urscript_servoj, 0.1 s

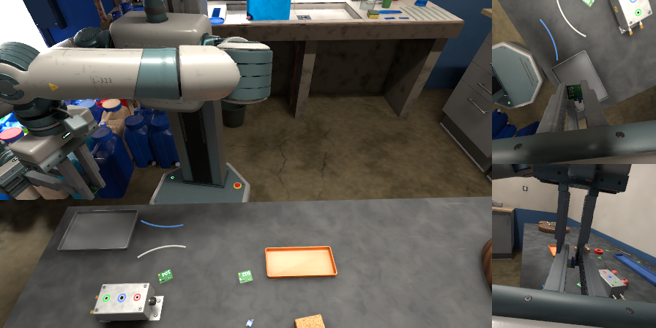R joints 71 45 -71 111 -37 20 -63, 606 13 200, 17 99 0, 99 -17 0, 18. L joints 111 18 -91 89 110 -96 151, 603 38 184, 0 0 -100, 99 -17 0, 24. Torso joints 587. Base. Camera 907 424 624, -69 -12 -71, -16 99 -1
servoj([1.2306, 0.7922, -1.2422, 1.9430, -0.6457, 0.3430, -1.0957]) # right
rq_move(220) # right
servoj([1.9389, 0.3223, -1.5961, 1.5451, 1.9152, -1.6698, 2.6351]) # left
rq_move(208) # left
set_torso([0.587])
set_base([0.000, 0.000, 0.0000])

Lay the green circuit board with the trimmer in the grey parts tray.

servoj([1.2168, 0.8108, -1.2242, 1.9476, -0.6374, 0.3608, -1.1042]) # right
rq_move(255) # left
set_base([0.000, 0.000, -0.0002])
